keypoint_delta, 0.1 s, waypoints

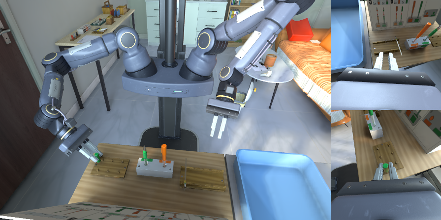R -253 584 456, 71 64 -28, -37 0 -93, 16. L 180 494 482, -29 64 -71, -93 0 37, 15. Base. Camera 1401, 0 62 78, 100 0 0

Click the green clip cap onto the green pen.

R500499500495502493500502506 L501500500 B501500500
